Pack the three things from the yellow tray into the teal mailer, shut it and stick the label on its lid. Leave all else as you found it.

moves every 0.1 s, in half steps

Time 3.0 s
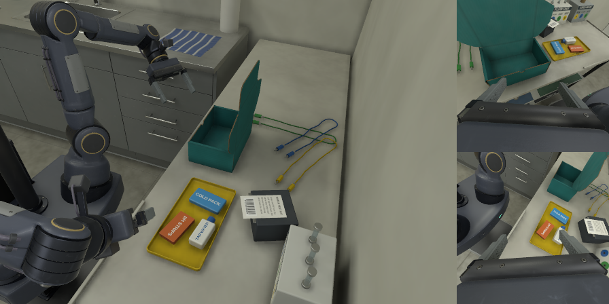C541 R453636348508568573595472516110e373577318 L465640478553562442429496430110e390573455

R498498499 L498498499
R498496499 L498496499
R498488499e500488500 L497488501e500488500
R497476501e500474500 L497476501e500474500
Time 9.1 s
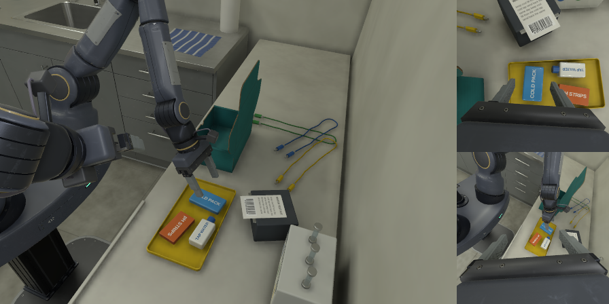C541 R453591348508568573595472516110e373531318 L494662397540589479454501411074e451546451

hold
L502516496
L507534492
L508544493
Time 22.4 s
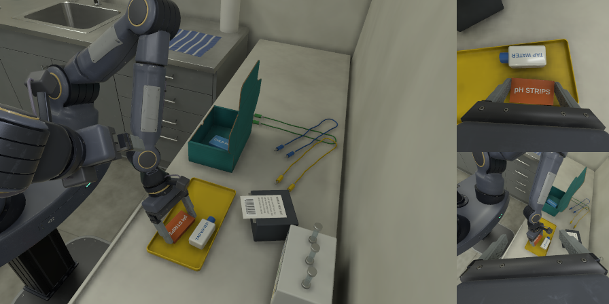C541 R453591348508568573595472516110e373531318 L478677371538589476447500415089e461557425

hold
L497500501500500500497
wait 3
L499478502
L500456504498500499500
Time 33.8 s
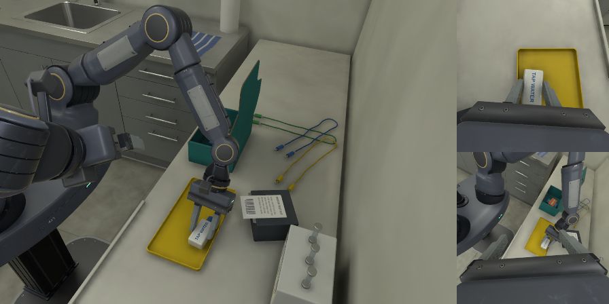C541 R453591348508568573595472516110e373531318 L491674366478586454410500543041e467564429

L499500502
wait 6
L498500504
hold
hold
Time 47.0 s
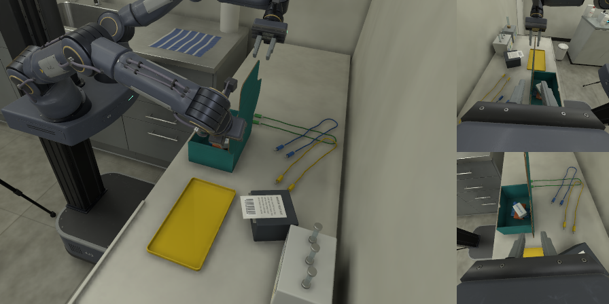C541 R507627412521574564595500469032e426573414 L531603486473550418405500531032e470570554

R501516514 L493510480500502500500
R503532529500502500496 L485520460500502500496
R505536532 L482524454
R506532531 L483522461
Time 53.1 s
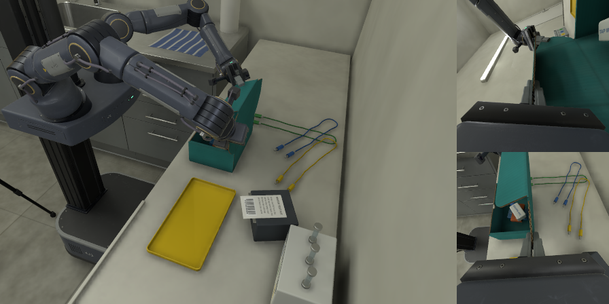C541 R509637421521575563595500468003e428572417 L518626477515478404543589486003e470604593

L497500501498500495500
L495492502505500516500
L492488502510500528500
L495486502511500531500
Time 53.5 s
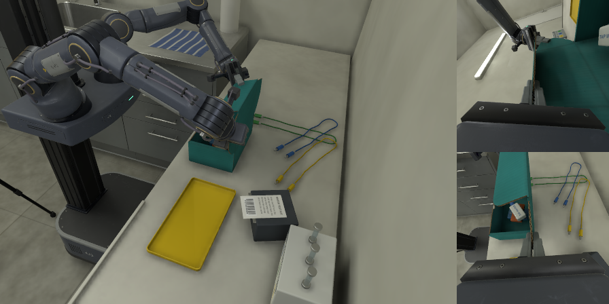C541 R509637422521575563595500468003e428572417 L517624477517484403531595490002e469601593

L495486502511500534500
L495486502511500534500
L495484502511500534500
L497484501511500531500
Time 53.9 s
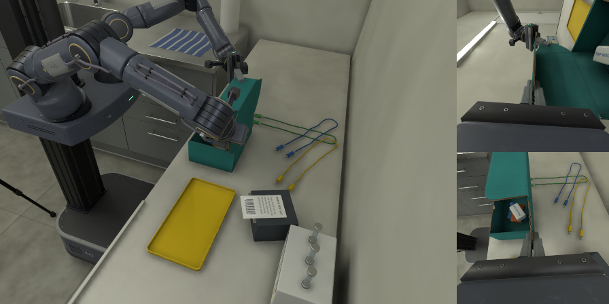C541 R509637422521574563595500468003e428572417 L517622477520496402508600497002e466588593

L498484499510500533500
L498484499511500534500
L498484499511500534500
L500486500510500533500
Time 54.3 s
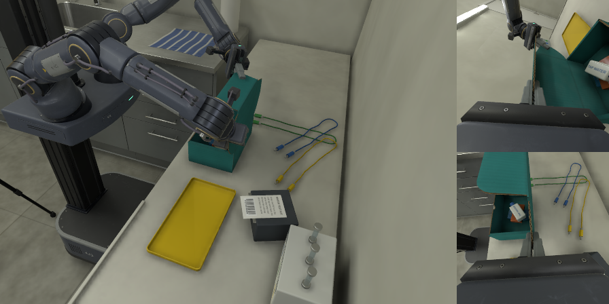C541 R509637422521574564595500468003e428573417 L517619477519511402479598507002e463575588

L500486500511500534500
L501486498511500534520
L503486499511500531500
L503488499509500525500
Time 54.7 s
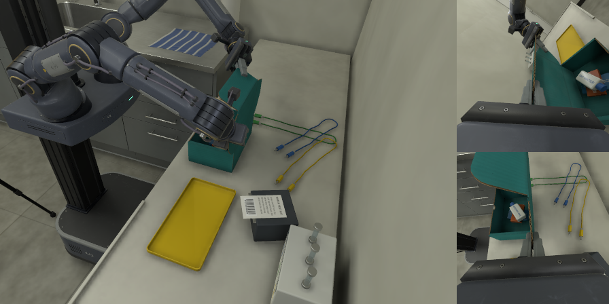C541 R509637422521574564595500468003e428573417 L518617476515522404459590514003e460564581

L500492500504500514500
hold
L497498501500500500500
hold
hold
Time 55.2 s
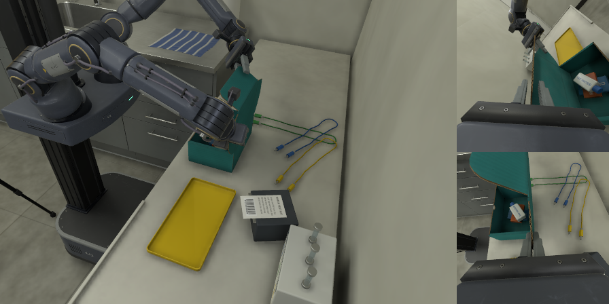C541 R509637421521574564595500468003e428573417 L518616476514525404453587516022e459561579

hold
hold
hold
L498500499
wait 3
L495490527
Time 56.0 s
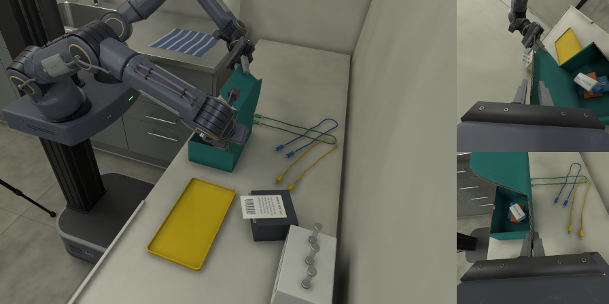C541 R509637421521574564595500468003e428573417 L518616476514525404453587516022e459562578

L490484552
L491486559502498505500
L492490548506498510500
L501496532510498515500
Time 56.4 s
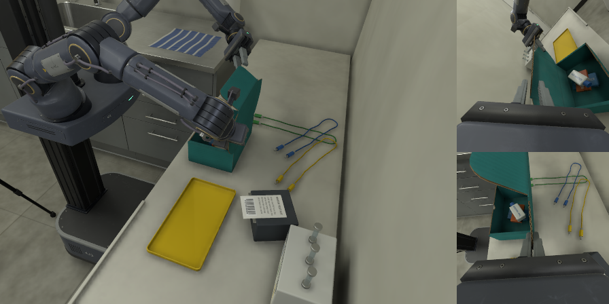C541 R509637422521574564595500468003e428573417 L517613487514527405450585517022e454557583

L509504521514498521510
L519510519516496525500
L529514523519494528500
L535514524519494531500
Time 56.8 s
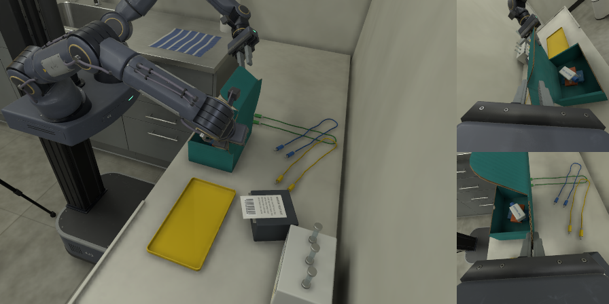C541 R509637421521574564595500468003e428573417 L520615491511539408437574524022e453554577

L535516524519496531500
L535514524521494532500
L533514523522494530500
L529514523520494529500
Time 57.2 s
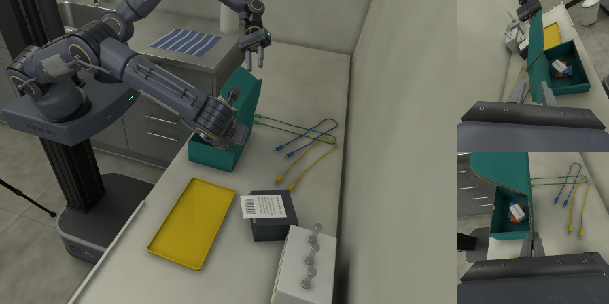C541 R509637421521574564595500468003e428573417 L528618497503554416421552531032e458557569

L524516522519494531500
L520516518521494532500
L515516515522494530500
L510518510520494529500
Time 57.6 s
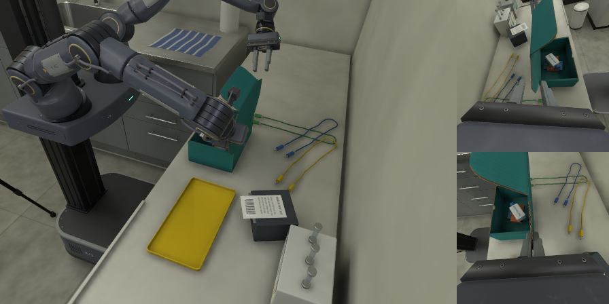C541 R509637422521574564595500468003e428573417 L534623501491567427409524534032e465563561

L508518511520494527500
L507516508517494523500
L503512506515496519500
L498506504508498511500
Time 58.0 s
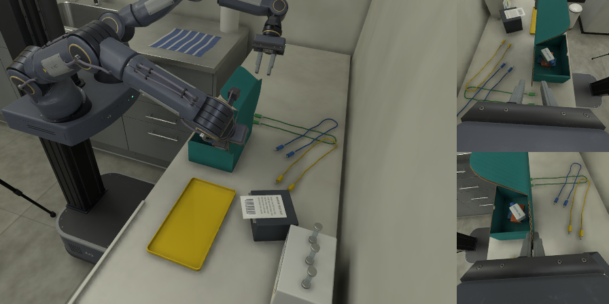C541 R509637422521574564595500468003e428572417 L536626503481573435405504532032e471572554

hold
L497498501500500500500
L497498501
hold
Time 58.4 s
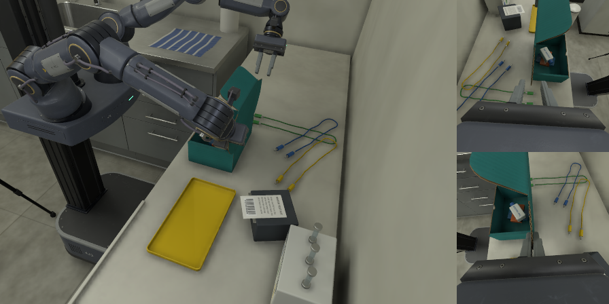C541 R509637421521574564595500468003e428572417 L536627503479574437405500531032e471573554

L496500498
L494516485500502500500
L491530475500504500497
R497500501 L489536469498504499500
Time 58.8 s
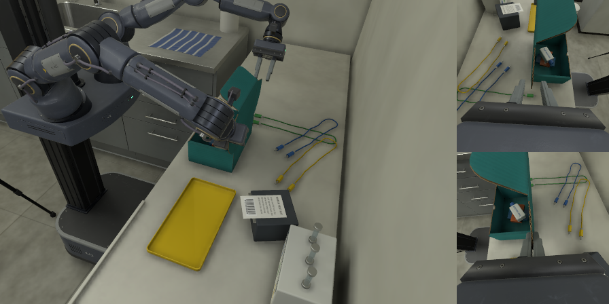C541 R509637421521574564595500468003e428572417 L535631499478574437406500533032e472574552

L489534471
L488530473
L489522478
L493512487500500500497
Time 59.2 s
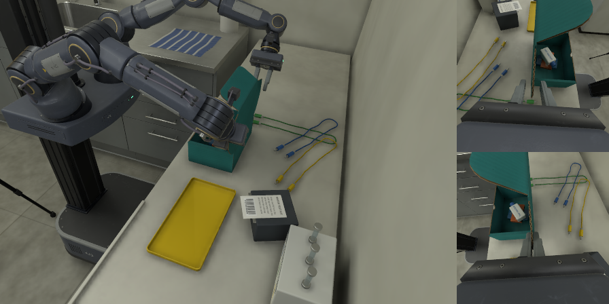C541 R509637421521574564595500468003e428572417 L534637494478574436406501534026e472575551

L496504498
L496500503501500498497
L496498503
L497496501500500500497
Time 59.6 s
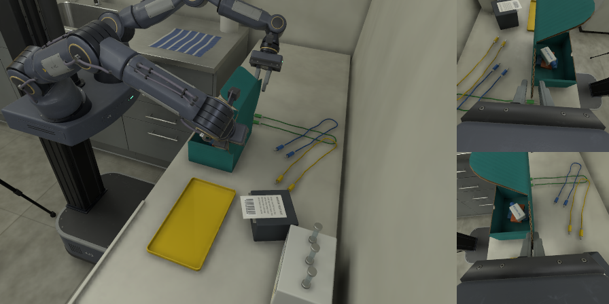C541 R509637421521574564595500468003e428572417 L533638494478574437406501534023e472574550

hold
L497500501500500500497
hold
L497498501500500500497
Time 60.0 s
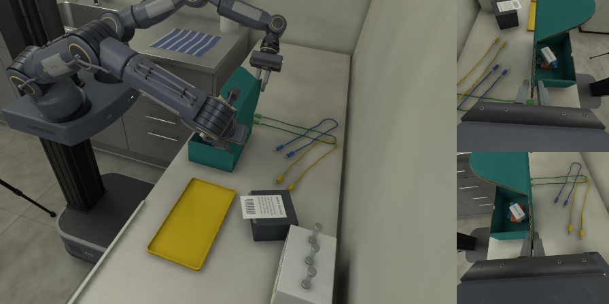C541 R509637421521574563595500468003e428572417 L533638494478574437406501534017e472575550

hold
L497498501500500500497
hold
L497498501500500500497
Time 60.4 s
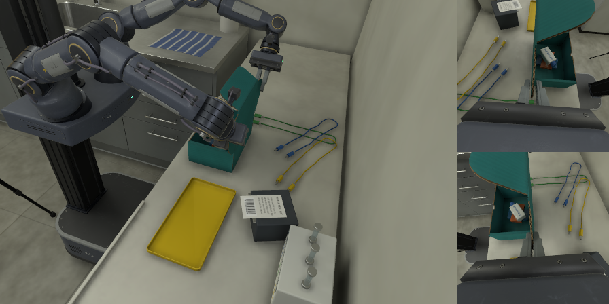C541 R509637421521574563595500468003e428572417 L533638494478574437406501534007e472575550

hold
L497498501500500500497
hold
hold
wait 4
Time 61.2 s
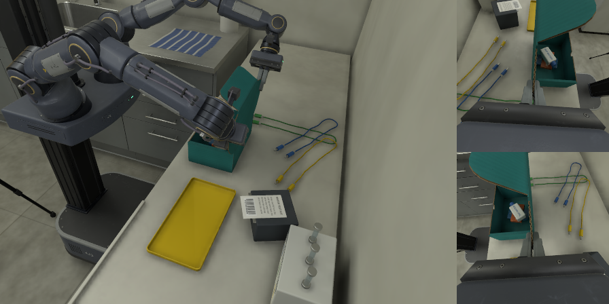C541 R509637422521574563595500468003e428572417 L533638494478574437406500534002e472575550

R494500503501510498500 L493498501500492500500
R488500505499520497500 L489498503499480497500
R483500507499528497500 L485498503499472497500
R482500508499534497500 L482498504499466497500
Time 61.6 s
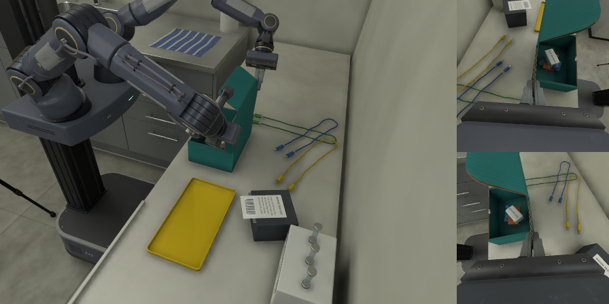C541 R507637422531574560590498456003e423564418 L532638495487574434402501521002e468567554

R484502509499536497500 L481500501498462499500
R483502511500538500500 L481500501498462499500
R484502512500538500500 L480498498498462499500
R484502512500538500500 L480500498499462497500
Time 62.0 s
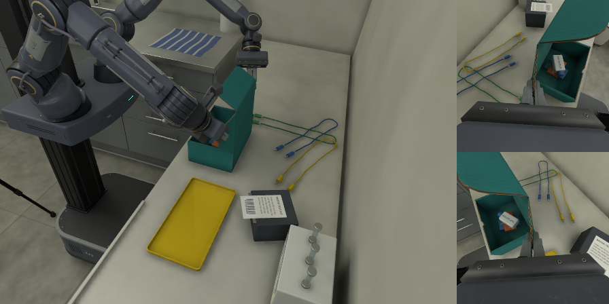C541 R504638424549573547571497430003e414553420 L528638495510573433401503489002e460556558

R486502513500538500500 L481500497499462497500
R488502514499538497500 L481500497498462499500
R490502515501538498500 L482500495498462499500
R490502515501536498500 L483500493498462499500
